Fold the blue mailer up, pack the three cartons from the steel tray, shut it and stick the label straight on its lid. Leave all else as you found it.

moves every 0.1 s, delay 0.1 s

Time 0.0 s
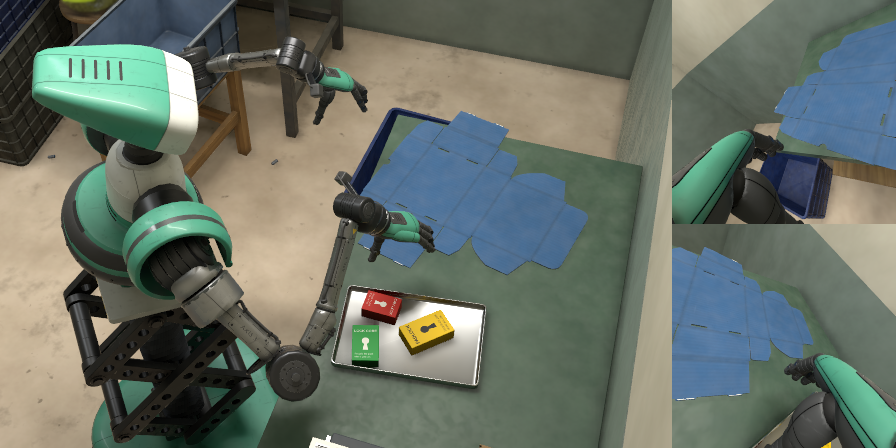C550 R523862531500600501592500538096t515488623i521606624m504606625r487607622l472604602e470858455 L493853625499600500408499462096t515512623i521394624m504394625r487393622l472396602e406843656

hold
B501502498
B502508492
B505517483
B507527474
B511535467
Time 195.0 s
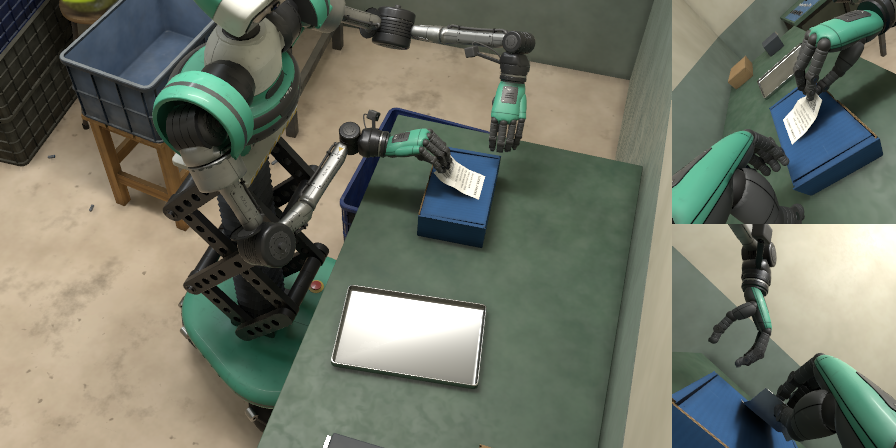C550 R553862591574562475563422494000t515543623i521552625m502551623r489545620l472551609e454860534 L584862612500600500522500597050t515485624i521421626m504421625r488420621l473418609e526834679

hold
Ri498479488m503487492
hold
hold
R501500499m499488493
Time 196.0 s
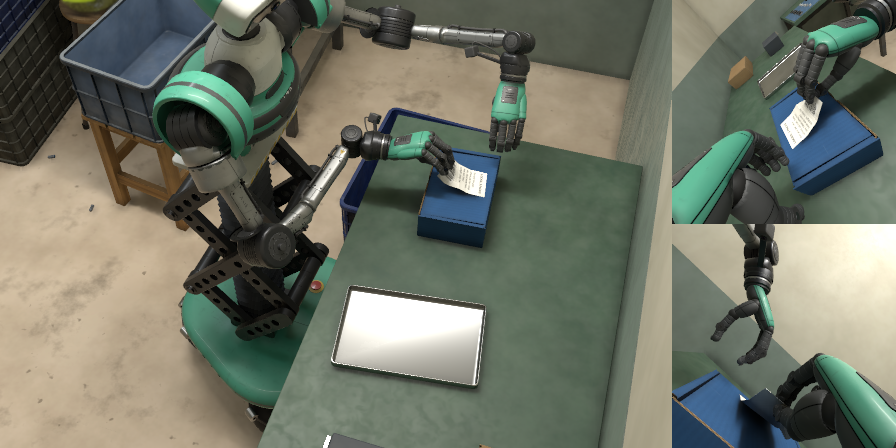C550 R554863591575562476563422496000t516542623i521552624m508552624r489546620l472551609e454859533 L584862612500600500522500597050t515485624i521421626m504421625r488420621l473418609e527834679

hold
hold
hold
R500499501500502500500
R500499501500504500500
R500500502500506500500
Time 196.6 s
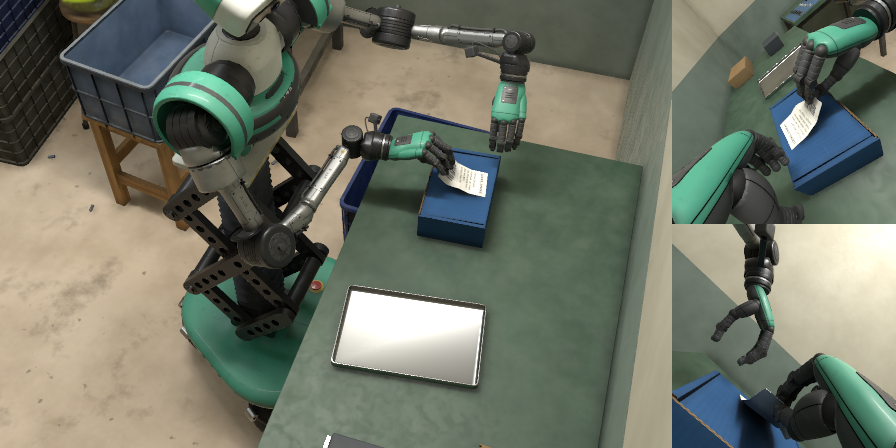C550 R554863591575562476563422495000t516542623i521552624m508552624r489546620l472551609e454859533 L584862612500600500522500597050t515485624i521421626m504421625r488420621l473418609e527834679

R500500502500506500500
R500500502t501525488m497487492
hold
hold
hold
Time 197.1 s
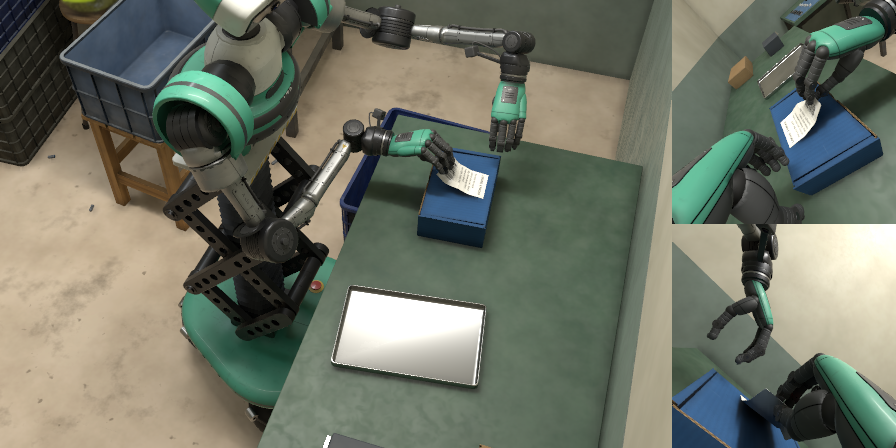C550 R554863592573562471563422491000t515542623i521552624m503551624r489546620l472551609e455860537 L584862612500600500522500597050t515485624i521421626m504421625r488420621l473418609e527834679

hold
R500499500 L495501488t500495500i500506500m500505500r500505500l500506500
R499499499 L489502474500501500500
R499499498 L481504456500502500500i500506500m500505500r500505500l500505500
L478505448500502499500t500496500m500504500r500504500l500504500
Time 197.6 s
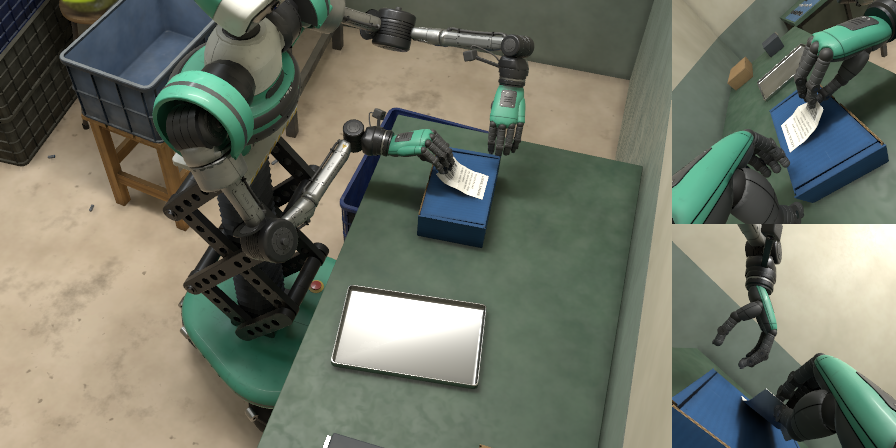C550 R554863592573562471563422491000t515542623i521552624m502551624r489546620l472551609e455860537 L582862608499600500523500597042t515482624i521425626m504425625r488424621l473423609e527835677

L477507448i500503499m500501500
L481509458500501500500t501489498i500507498m500503499
L486512473499501500500t500499500i500501500m500501500
L492515486t500493499i500503500m500503500
L496515495t499504501i501496501m500500501
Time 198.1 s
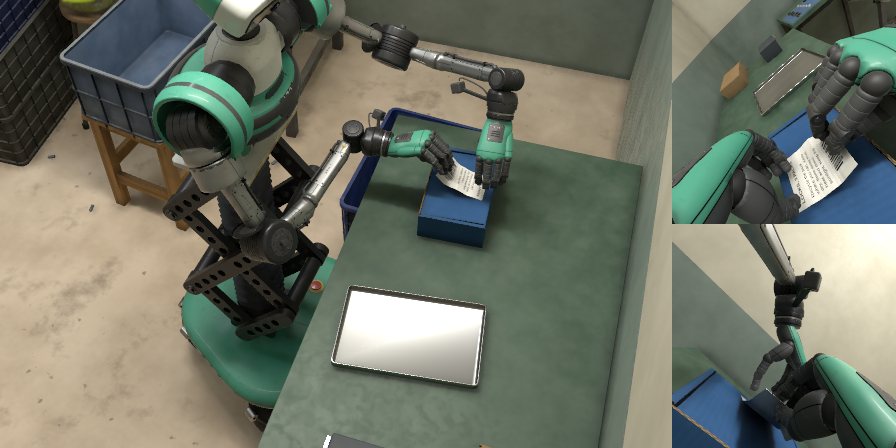C550 R554863591573562471563422491000t515542623i521552624m502551624r489546620l472551609e455860537 L573866586500600500525500597029t516474623i520432625m504429625r488428621l473426609e527838665

L498514498500500500500
L499510499i500497500m500499500
L500507500
L500507501m500498500
hold
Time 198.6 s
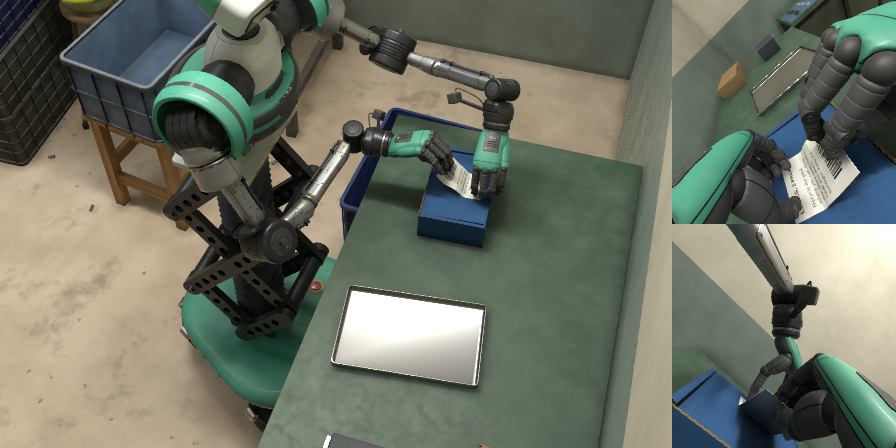C550 R554863591573562471563422491000t515542623i521552624m502551624r489546620l472551609e455860537 L572871584500600500526500597033t515477624i521429625m504430625r488428621l473426609e526840665

hold
Rt501500500i500507501m499509501r500507500l500507500 Lm500498501
Rt501500500i499507501m499508500 Lt500502501
Rt499500500i498507500m500508499r500507500l500508500
Rt499500500i498507500m499508500r500508500l500510501 Li500499501
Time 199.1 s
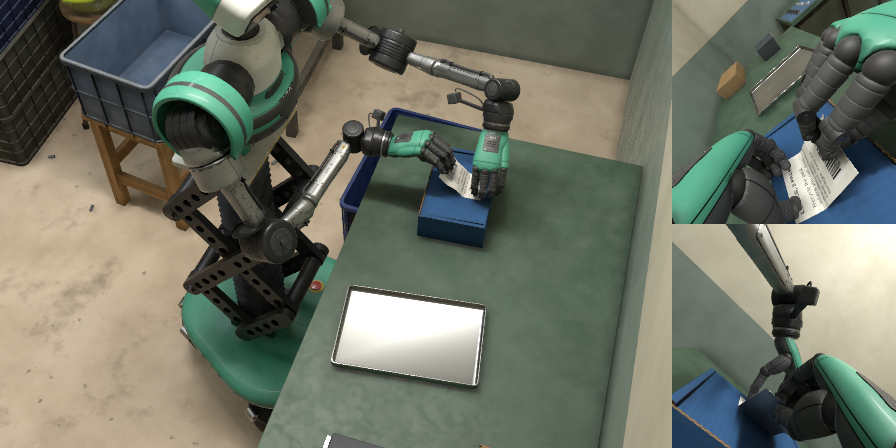C550 R554863591573562471562422491001t515542623i521557625m501557624r489551620l472557609e455860537 L572871584501600500526500597033t515477624i521429625m504429625r488428621l473426609e526840665

Rt500501500i500507500m498511502r500509501l500511500
Ri502509501m497511503r499510501l501511500
Ri502510501r499511502l500510499 Lt499503500
Rm499503500r499511501 Li500499500
Rr500510501
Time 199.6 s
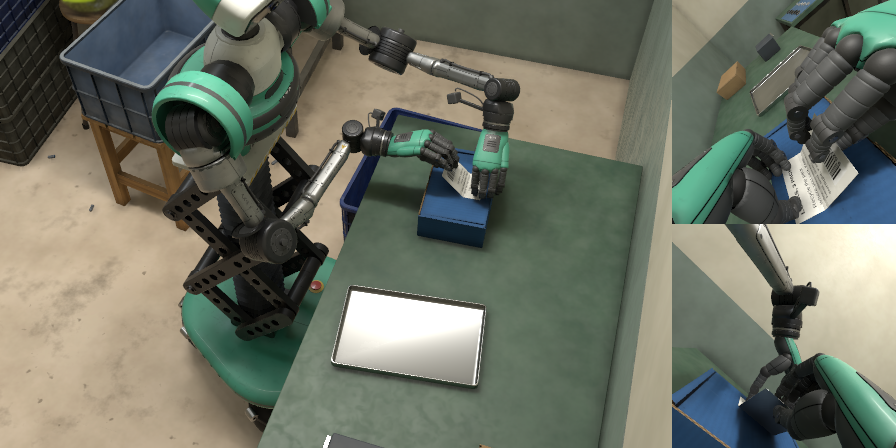C550 R554863591573562471562422491014t515541624i521569625m499572626r488564621l473573609e455860537 L572871584501600500526500597034t515477624i521429626m504429625r488428621l473426609e526840665

Li501499500
Lm500498501
Li501499500
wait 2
Li500499500
R501500499
hold
Li499499500
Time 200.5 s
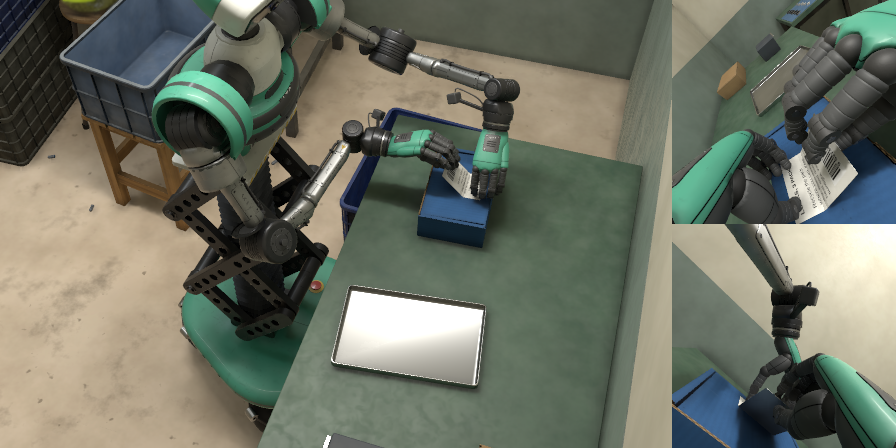C550 R554863591573562471562422491016t515542623i521572626m499573626r487570621l472575609e455860537 L572871584501600499525500597034t515478624i522428625m504429625r488428621l473426609e526840665

hold
hold
R496501501
R491500503 Lt499503501
R486500504 Li500501500
R483498505
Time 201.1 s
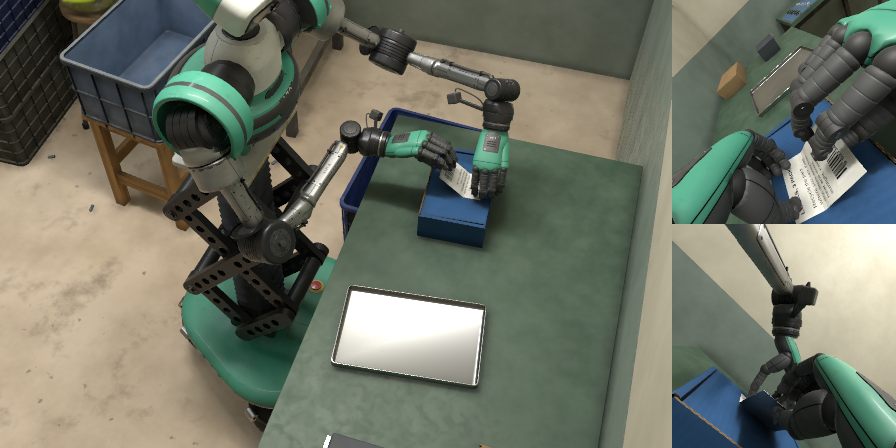C550 R552864591573562471563423491019t516539625i521572626m499573626r487570621l472575609e454861537 L572871584500600499526500597035t516478624i521428625m504429625r488428621l473426609e526840665

R483498505
R488498504m500498500 Lt498502500m500500499
R496500501500501500500m502499500 Lt498501500
Rm503499500
Rm503499500 Lm500501500
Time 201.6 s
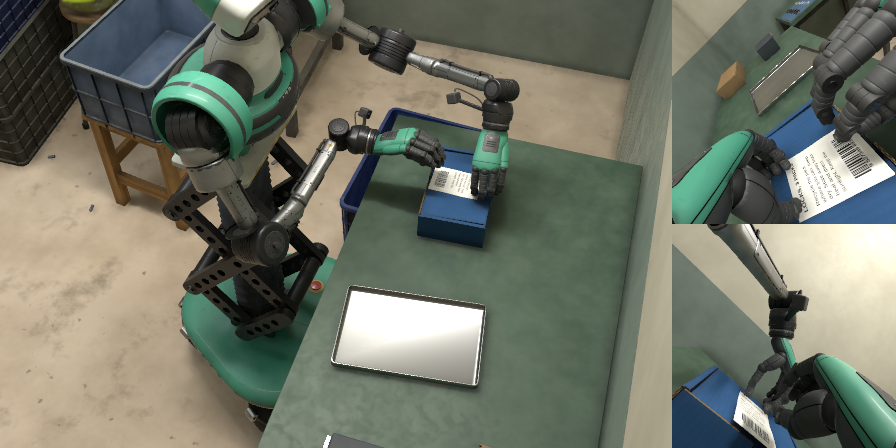C550 R546863593573562470562422491016t515542623i521572626m500573626r487571621l472575609e451862537 L572871584501600500525500597036t515479624i521429625m504428625r488428621l473426609e526840665

R501500500m502500500
Ri500501500m502500500
R500499496500497503500t500482501i500498500m501497500r500498500l500497500e500496490 Lt499500500
R498497489500492507500t500476501i500503500m501503499r500503500l500503500e496492477 Li501500500
R496495477499485513500t500475501i500507500m500507500r500508500l500508500e490485457
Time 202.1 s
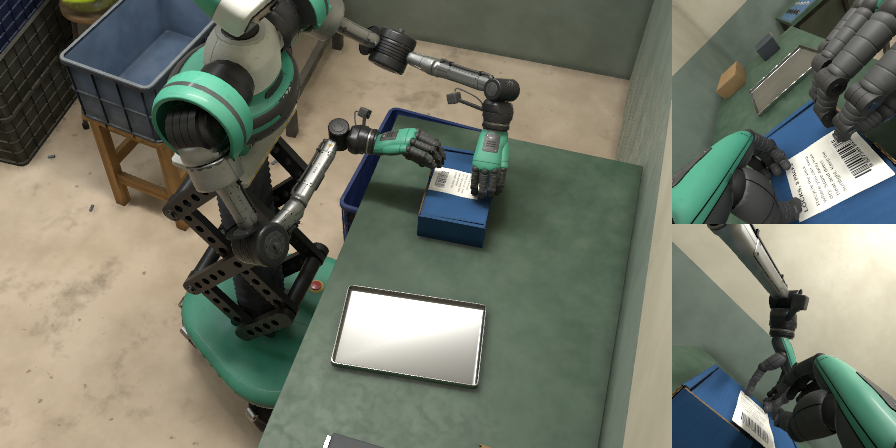C550 R546863592572564472564424492022t515534624i521571626m504571626r488572621l472574609e451862536 L572871584501600500525500597035t515478624i521428625m504428625r488428621l473426609e526840665

R493494467499478520500m500508500e486474439
R492491462498473524500e487460430
R491491464499472524500e489450434
R492494468499473523500e492445443 L501507501
R494500472499474523500 Lt498499500i499500500
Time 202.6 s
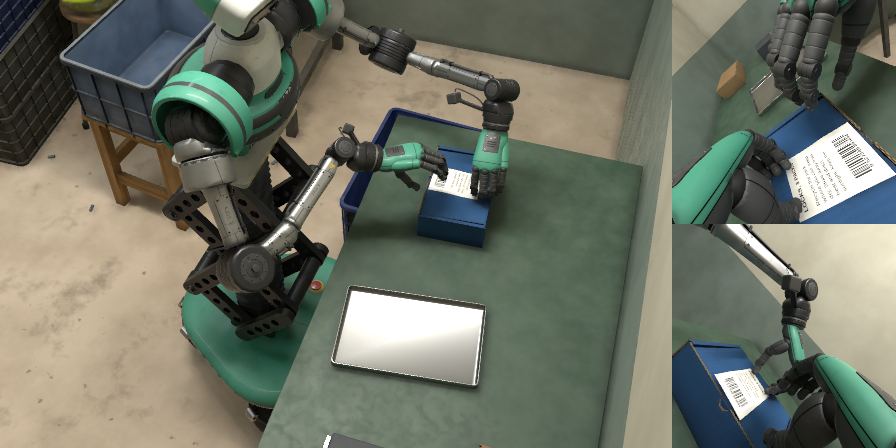C550 R541860577552585495583450524050t515515625i521579626m504579626r488580621l472582609e446847508 L572871584501600500525500597035t515479624i522429625m504428625r488428621l473426609e525840665

R495505475499475523500
R496515477499475524500
R497525479499475523500
R500529485500482517500 L501506503502500501500
R501528493501490510500 L500506506505500501500
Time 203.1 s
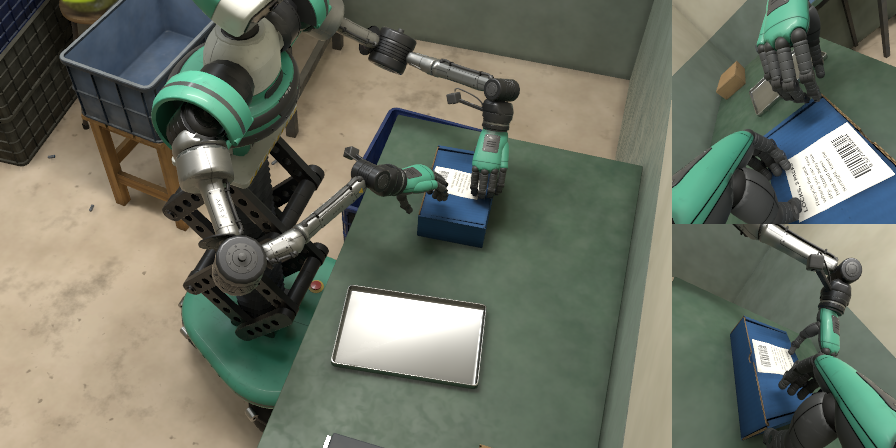C550 R537866566517598507578482560050t515514625i521579626m504579626r488580621l472582609e447824492 L572871584500600500526500597035t515478624i521429625m504428625r488428621l473426609e526840665

R500522499 L496503513513500501500
R500516500 L491501521522501501500t501500500
R500508500 L485501521520500502500
L478502517512497503500
L472504512505492503500i501500501m501501501
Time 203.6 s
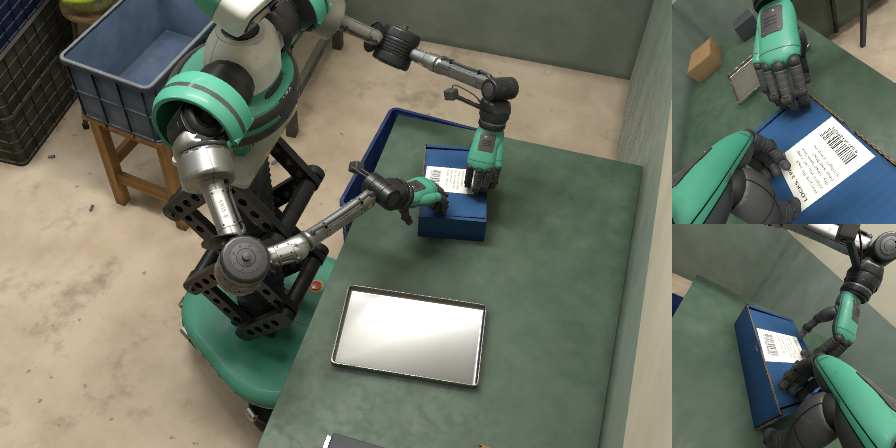C550 R537872565512599510575484564049t515514625i522578625m504579625r488580621l472582609e448824493 L568870591498597523525479594034t514478624i520429625m503429624r488428621l473426609e528836664

Ri499502500 L469504510503487501500
L467504509501482501500i501499501m501498502
Rm500501501 L468504508501478500500
Ri499502500 L473503506501477501500i500497500m501497502
Ri500502500m500502501 L479503502501476501500i500497500m500496501
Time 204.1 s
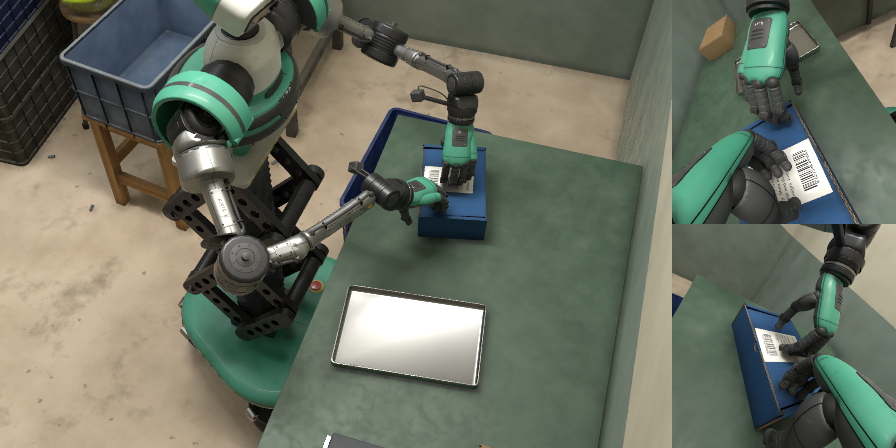C550 R537872565512599510575484564050t515514625i521578625m504579625r488580621l472582609e448824493 L552870595491597523498477597032t515478624i521430626m505431625r488428621l473426609e521842675

L484503493501475501500i500497500m500496501
Ri500502501 L487503485500475501500m500495501
Rm499502502 L498503483500479501500
L512502487501485501500m500495502
L526502489501491501500m500494502
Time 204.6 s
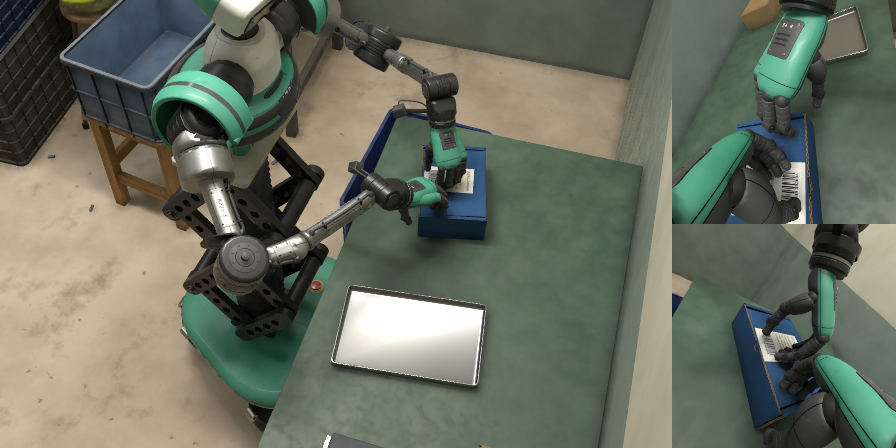C550 R537872565512599510575484564051t515514625i520580626m504580625r488580621l472582609e448824493 L546870590483597518462477590033t515478624i521429625m505431625r488428621l473426609e517847677

L536502489501493500500m499494502
Ri501501500 L538502489500495500500i500498500
L535502491500496500500m499493502
L526503500
Ri500500499 L516503510m499492502
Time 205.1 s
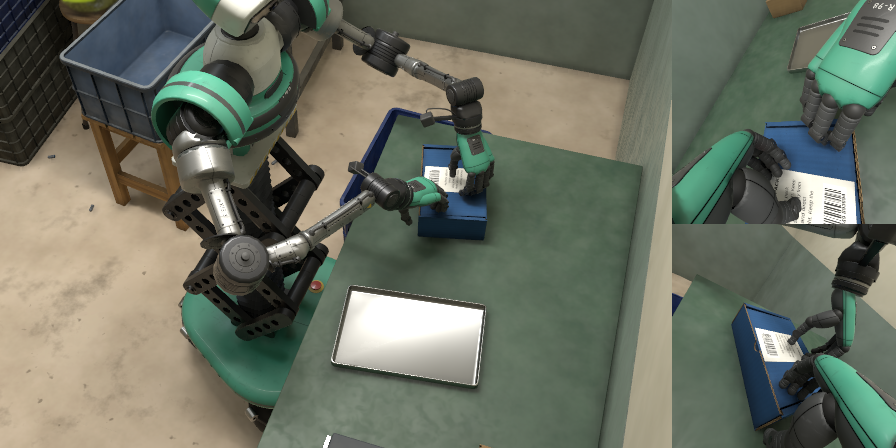C550 R537872565513599510575484564051t515514625i521581626m504580625r488580621l472582609e448824493 L562870585481597516454477585034t515478624i521428625m504430625r488428621l473426609e522844668

L511503521501499500500
Ri500499500 L510504527i499502500
Ri500499500 L502505524m499496502
L490505516i500502500
L475506512m500499502
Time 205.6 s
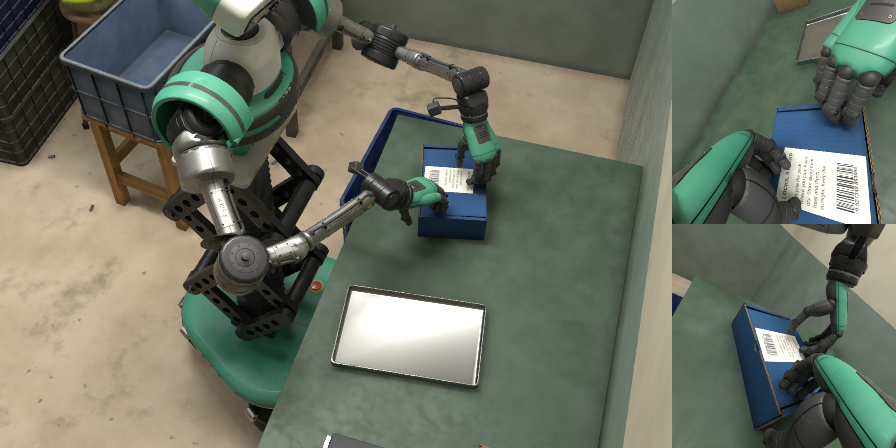C550 R537872565513599510575484564051t515514625i521580625m504579625r488580621l472582609e448824493 L564869593482597515453478585036t515478624i521428626m503425625r488428621l473426609e521843674

L465506512m500500502
Rm499502502 L462506512m501500502
L466506511501500502500
L478505508
L489505504m501498501
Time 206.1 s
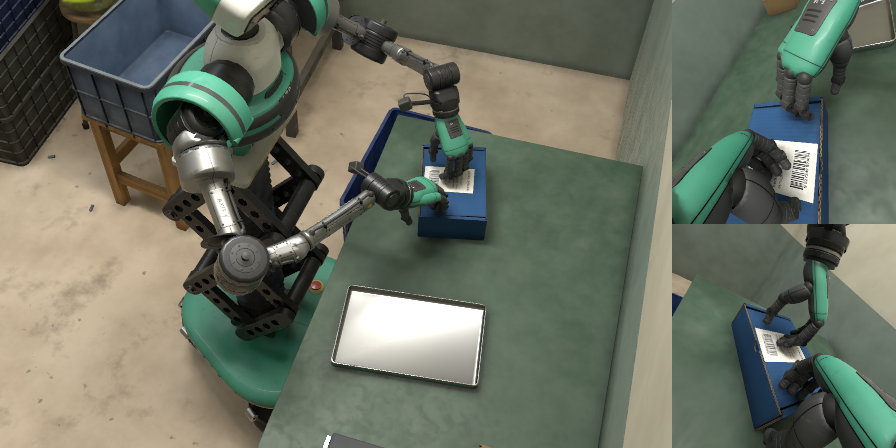C550 R537872565513599510575484564050t515514625i521579625m504579625r488580621l472582609e448824493 L549870598482597515452478585034t515478624i521429626m504428626r488428621l473426609e515846683

L497504502
hold
hold
R499499494t500499500i500502500m499504502r500501500l500501500 L498496504t500502500i500498500m500496502r500499500l500498500
R498490489t500493500i500507500m499511502r500507500l500507500 L496488507t500507500i500493500m500489501r500493500l500493500
R497478484t500487499i500513500m499517500r500513500l501509499 L497478511t500513500i500487500m500484500r500487500l500487500
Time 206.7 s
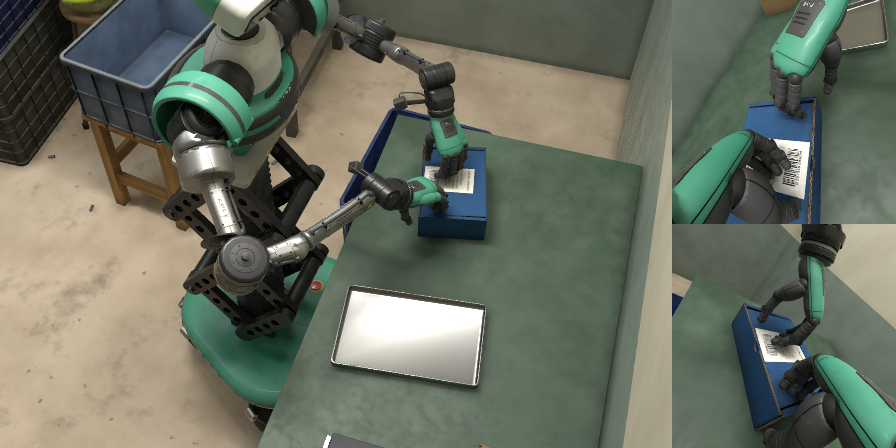C550 R537872565512599510575485564051t515514625i521580625m504581626r488580621l472582609e448824493 L547870599481597516453477585035t515478624i521428626m504427626r488428621l473426609e514846684

R495469483t500487500i500513500m501513499r500513500l501509499 L499472515500500500500t500517500i500484500m500485498r500485500l500487500
R495467480499502501500i500508500m501506498 L505471528497500497500t500517500i500484500m500487499r500484500l500488498
R496469479499505502500t500496500m501500499 L514472541493500494500
R499471479498508503500l500503499 L521475554489499490500m500496500l500495498
R501473480498509503500m500499500 L524478560487499488500l500498500
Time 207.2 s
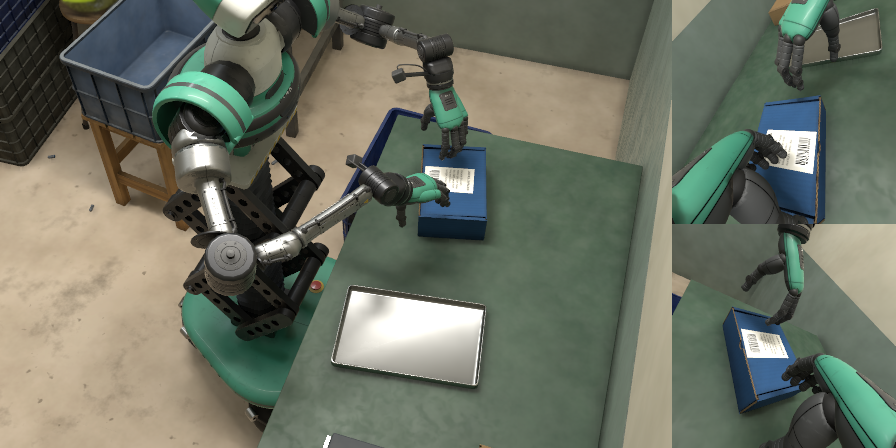C550 R535859555511599508578487562080t515500625i521594625m504595625r488594622l473593608e443817489 L548857610485598512452482586077t514499624i521407626m504407626r488407622l473409608e513841694

R501477482498509503500 L523482557488499488500l500499500
R501482485499508502500 L519485547489500490500e460494532
R501489490499506501500 L513491531493500493500l500498499e471504513
L507496514
L503499503500499499500
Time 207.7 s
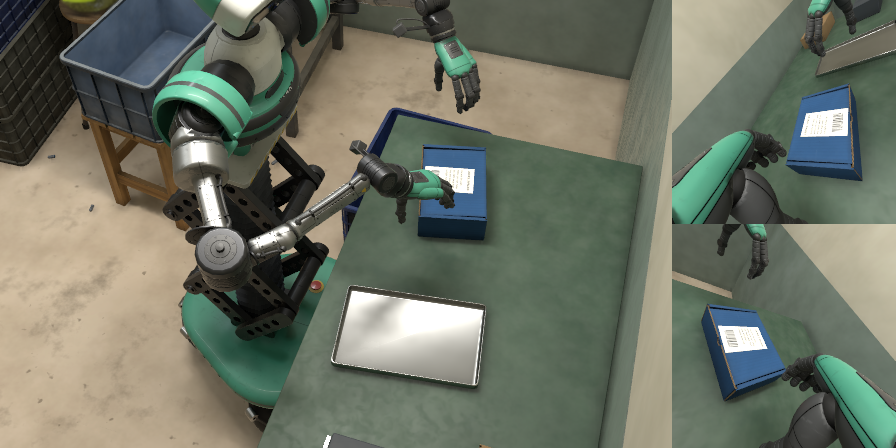C550 R536848547508600505586491551080t515500624i521594625m504594625r488595622l473596607e442812487 L558848634504600492450509586080t514501624i521406626m504406626r488406622l473406607e494835715

hold
hold
Ll500501500
hold
R499500500 Ll499500500
Ll500499500
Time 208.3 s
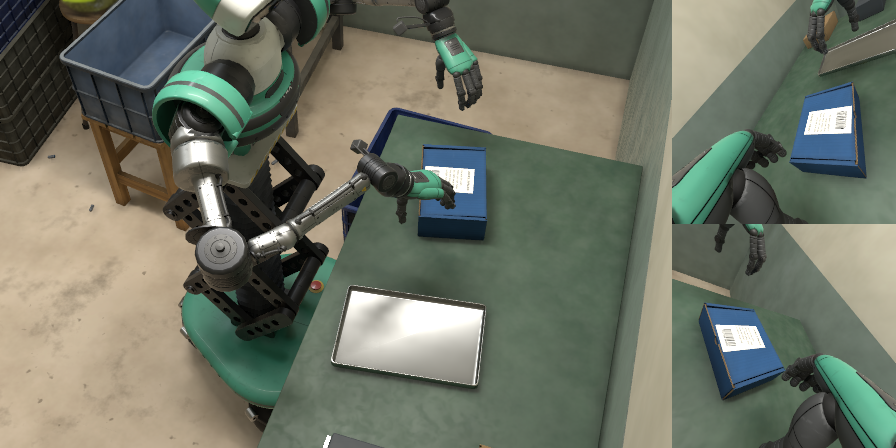C550 R536848547508600504586491550080t515500624i521594625m504594625r488595622l473596607e442812487 L559848635505600492450509586080t514501624i521406626m504406626r488406622l472405606e493835715

R499500500
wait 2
R500501501500499500500 L499501498500501500500
R501508506501494499500 L495505486502507501500
R503517513503488498500 L490510472505514501500e524495490
R505529519504481496500 L484515454509523501500e536509470
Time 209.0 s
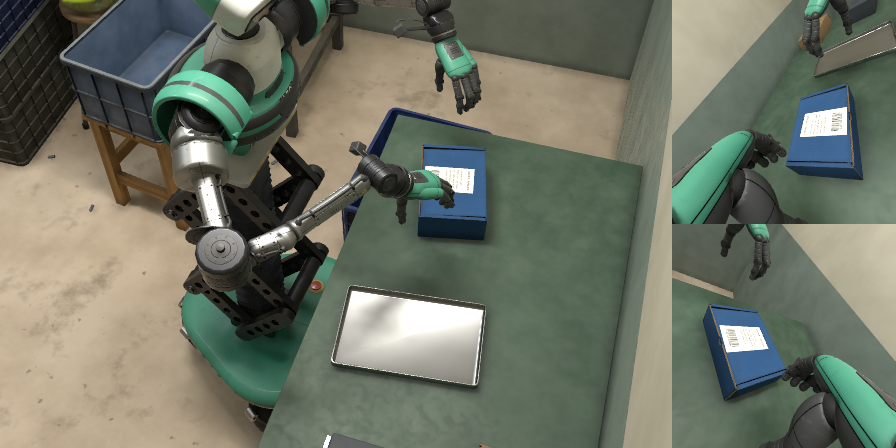C550 R536850548508600505583490554080t515500624i521594625m504594625r488595622l473596607e442813487 L558850631503600494455507589080t514501624i521406626m504406626r488406622l473404607e495835715

R506536523505477495500 L479520442510529502500e542520451
R506539522505478495500 L477523434511532502500e542521440
R504539519504482496500 L476527435511531502500e536516437
R502535513503488497500 L480526448508524501500e522512448
R500529506 L487525467504514500500
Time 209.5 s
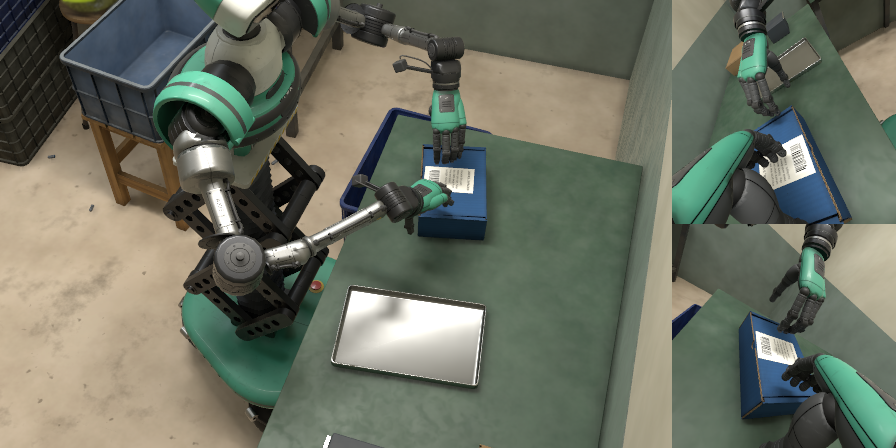C550 R539868559512598516560480578080t515500624i521594625m504594625r488595622l473596607e447822491 L548861603501599512503488599080t514501624i521406626m504406626r488406622l473404607e514841692

R499520502 L494522484501505500500
R499512501 L498521494
L500515500499500500500
L501508505
L503503512
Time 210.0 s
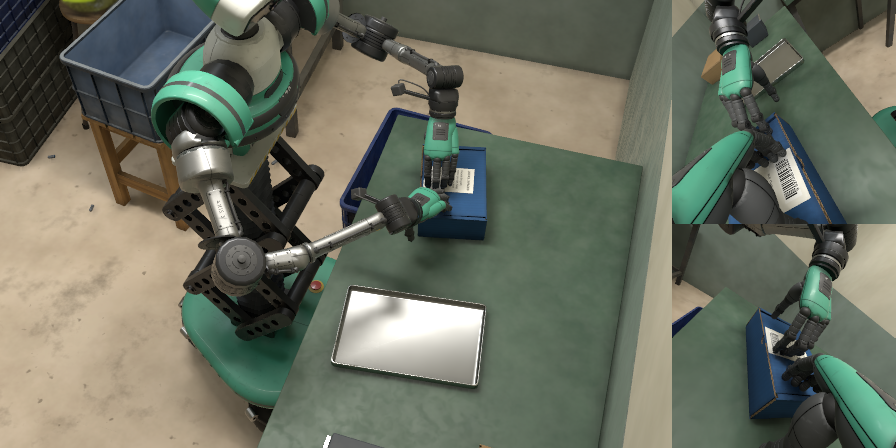C550 R539874560514597518558477578080t515500624i521594625m503595624r488595622l473596607e446826493 L546870596502599513511487599080t514501624i521406626m504405625r488406622l473404607e516845684

Rm501500502 L504503521
Rm501500502 L505503528
L505502531m500503501
Rm501500502 L505502527m500504501
L504502521m500505501
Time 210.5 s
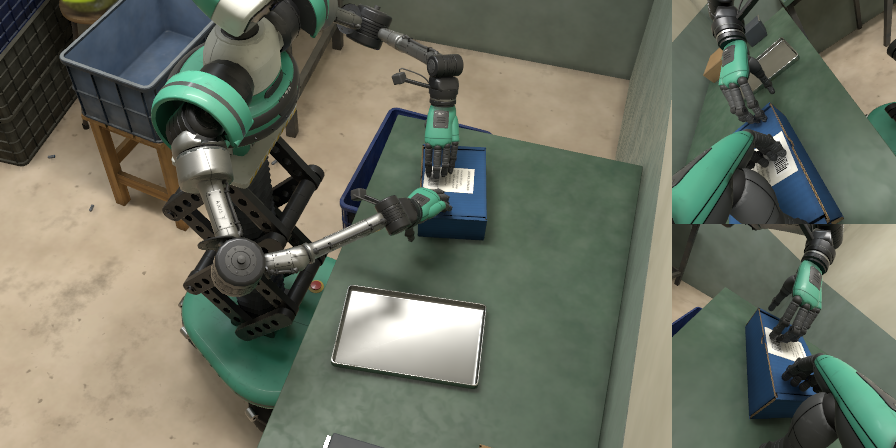C550 R539874559515597518558477578080t515500624i521594625m504594625r488595622l473596607e446826493 L547870607502599512511488599081t514501624i521406626m504403625r488406622l473404607e512843692

L502503513
R499507500498499503500m501500502 Lm500505500
hold
hold
Lm500504501
R500504500 L502499503
